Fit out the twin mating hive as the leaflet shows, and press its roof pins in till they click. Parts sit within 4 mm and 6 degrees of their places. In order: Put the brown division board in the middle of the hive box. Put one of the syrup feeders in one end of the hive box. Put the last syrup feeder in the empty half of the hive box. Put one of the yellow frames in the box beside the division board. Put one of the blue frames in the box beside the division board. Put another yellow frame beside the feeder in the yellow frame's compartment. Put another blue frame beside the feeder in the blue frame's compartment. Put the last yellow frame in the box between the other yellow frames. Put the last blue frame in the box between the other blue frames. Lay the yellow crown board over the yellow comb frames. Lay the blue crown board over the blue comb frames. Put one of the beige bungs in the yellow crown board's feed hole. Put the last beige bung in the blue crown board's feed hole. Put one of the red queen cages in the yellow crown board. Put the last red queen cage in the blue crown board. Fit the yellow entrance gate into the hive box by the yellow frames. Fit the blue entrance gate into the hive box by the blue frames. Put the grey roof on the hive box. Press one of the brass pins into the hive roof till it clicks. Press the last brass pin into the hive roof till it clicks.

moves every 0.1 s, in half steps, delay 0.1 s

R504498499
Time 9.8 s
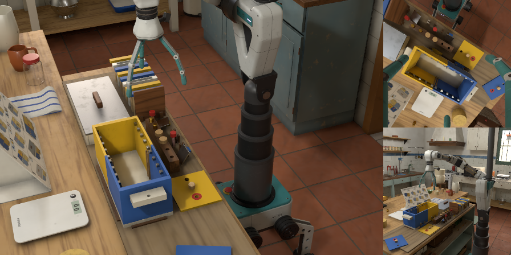C535 R466704609500600500538500407175t500404700i583548700m417548700e459648699

Rt500506500i495497500m505497500
R504496499t500512500i490494500m510494500
Rt500512500i490494500m510494500
R502496499t500511500i491495500m509495500
Rt500511500i490495500m510495500
Rt500511500i491495500m509495500
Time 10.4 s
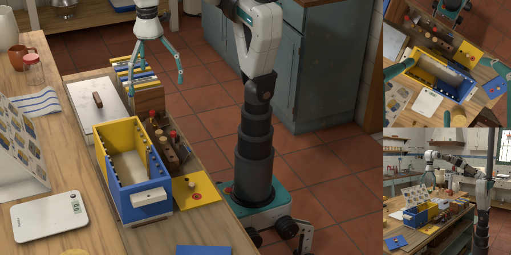C535 R466704609500600500538500407147t500420700i570540700m430540700e459648699

Rt500511500i491495500m509495500
Rt500511500i491494500m509494500
R504498499t500511500i491494500m509494500
Rt500511500i490494500m510494500
R507496500t500511500i490495500m510495500
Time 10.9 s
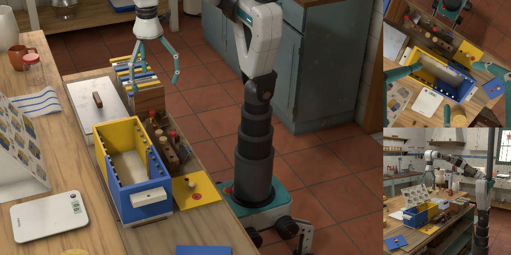C535 R466704609500600500538500407111t500439700i554531700m446531700e459648699

Rt500511500i490495500m510495500
Rt500512500i490494500m510494500
R504498499t500512500i490494500m510494500
Rt500512500i490494500m510494500
Rt500512500i489494500m511494500
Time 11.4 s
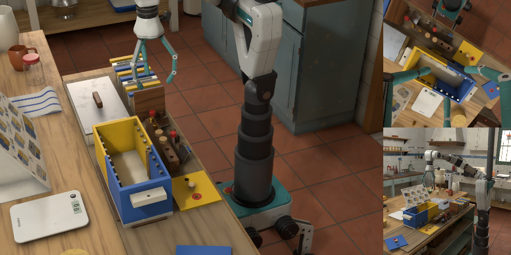C535 R466703609500600500538500407073t500459700i538522700m462522700e459647699

Rt500512500i489494500m511494500
Rt500513500i489494500m511494500
Rt500506500i489494500m511494500 B500501500
Rt500505500i495497500m505497500 B499507502
Rt500502500 B499518504
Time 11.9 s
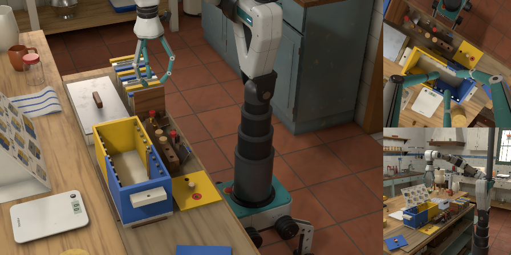C535 R466703609500600500538500407036t500476700i521512700m479512700e460647698

Rt500508498i493496498m507496498 B498530506
Rt500501500i498499500m502499500 B497542508
B495551510
B494558512
Ri501500500m499500500 B494562513
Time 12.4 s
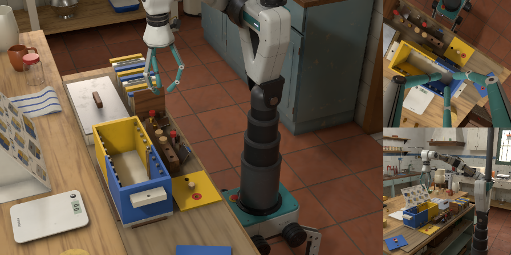C535 R478704589501600500540500408029t500479700i518511700m482511700e472648673

B494566514
B494567515
B494567515
B494565514
B494561513
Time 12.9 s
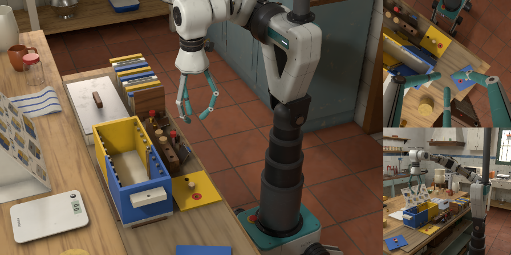C535 R501704553500600500545500411030t500479700i519511700m481511700e489647639

B495554512
B496546510
B497537508
B498526505
B499515503
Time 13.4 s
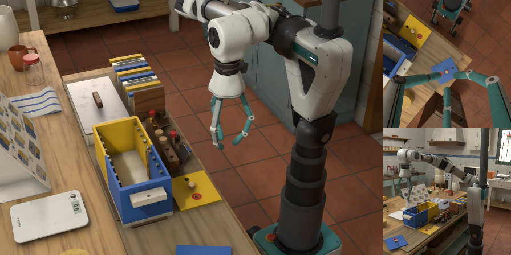C535 R519704528500600500548500412030t500479700i519511700m481511700e501647618

hold
hold
hold
hold
hold
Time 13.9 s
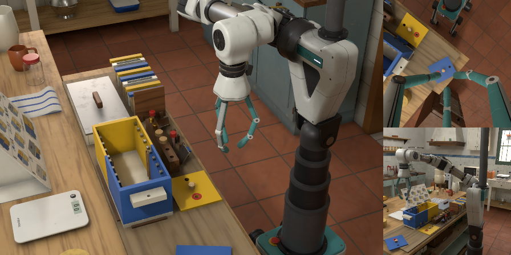C535 R519703528501600500549499413030t500479700i519511700m481511700e501647617

hold
hold
hold
hold
hold
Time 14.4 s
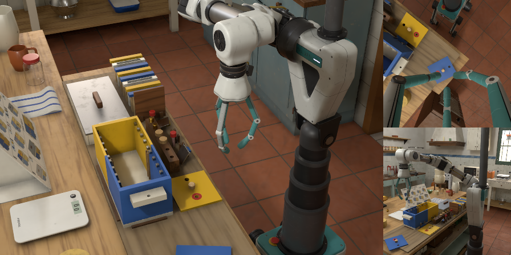C535 R520703527500600500549500413030t500479700i519511700m481511700e502647616

R504494499e495512496
R504482499e487526487
R506464501e484532479
R504446499e489526476
R503434500e496514475
R503434500e503502478
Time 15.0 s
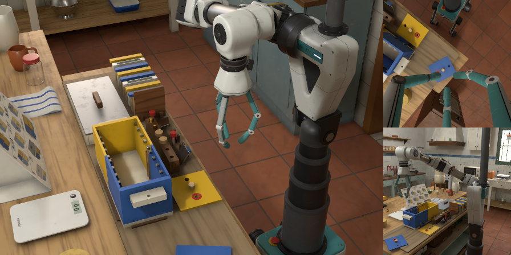C535 R520697527501600500549499413030t500479700i519511700m481511700e500651613

R503446500e504494482
R503454500e503490485
R502452499e505490484
R502454499e503490485
R502468499e502490489
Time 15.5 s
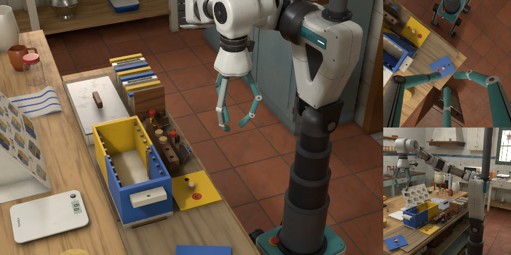C535 R520685527501600500549500413030t500479700i519511700m481511700e501650609

hold
hold
hold
hold
hold
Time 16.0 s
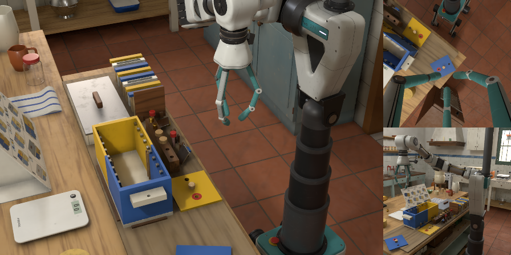C535 R520683527500600500549500413030t500479700i519511700m481511700e500649609

hold
R502498499
R498498497497502502500
R488500494494504502500
R478500491488506504500
R468502487484508505500e477506525
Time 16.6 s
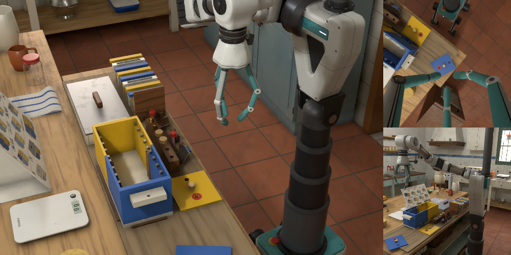C535 R518683526499600497547498412030t500479700i519511700m481511700e499649610

R458502484479508506500e471504532
R447502483476510508500e466506541
R438500482472512509500e463508543
R430500481468512511500e459512552
R421498479464512512500e455518560
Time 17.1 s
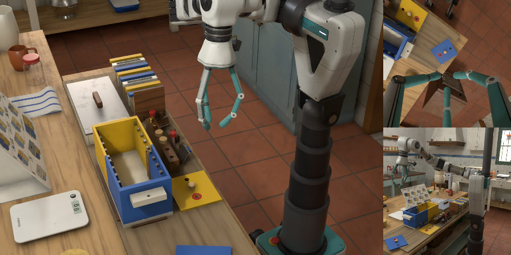C535 R505683521493598479541484410030t500479700i519511700m481511700e492650618

R415494481459510516500e451522570
R413490485457510516500e449522579
R413486491453506518500e450522586
R415482497452504519500e452522595
R420480503450500520500e453526604
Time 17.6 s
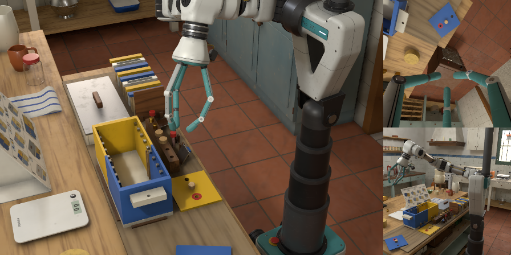C535 R485681516479585451538461417030t500479700i519511700m481511700e482654635

R430476513450496520500e456532611
R444474522450492520500e461534620
R463474533451486522500e467534628
R483470541450480523500e475534635
R508462540449472529500e481540633
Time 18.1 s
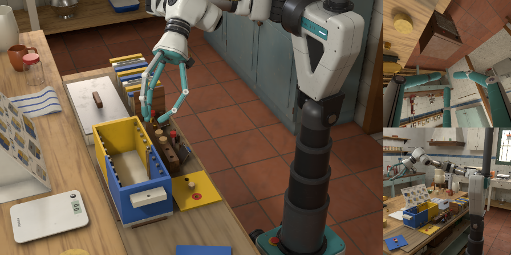C535 R472674520473557423551440438030t500479700i519511700m481511700e474661661

R527444522446466538500e488542607
R541424494446462548500e494542565
R550414470451460558500
R559412455456462564500e499542498
R565422460459462572500e499544488
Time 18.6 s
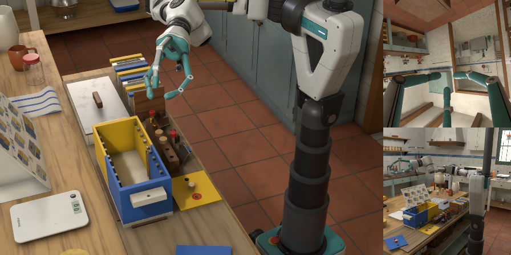C535 R480656518484516403583449478030t500479700i519511700m481511700e472669673

R559438482461464577500e500546503
R531464524465466587500e502556542
R485488572472474592500
R446522614483480596500
R424556641494486598500
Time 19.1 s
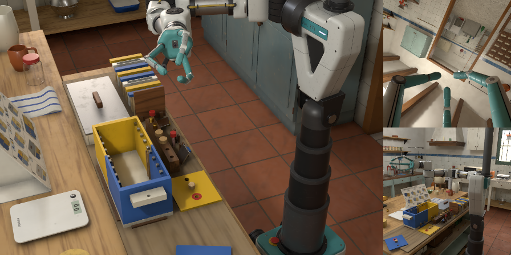C535 R484648524505490401600507504030t500479700i519511700m481511700e473678683

R419588655506488596500e537548651
R427618661516486593500
R436646667526484591500
R442666675537482585500e561514637
R449676684546480580500e566506626
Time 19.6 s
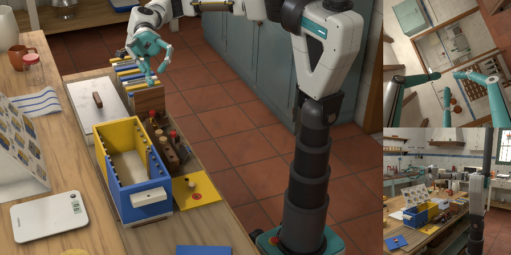C535 R469675559516510402572567519030t500479700i519511700m481511700e483685714

R455680695553478576500e570496618
R461678706559474571500e570488605
R468668715563470570500e571480597
R474654723568466566500e568470586
R477634727570464562500e567470575
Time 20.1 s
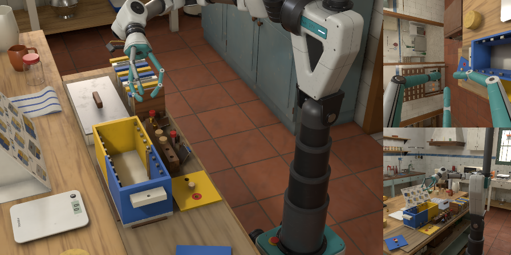C535 R460716605515557419523577559030t500479700i519511700m481511700e498682738

R478612723568464553500
R479588717568464546500
R480568709566466537500
R482548697563470530500
R487532684559476521500
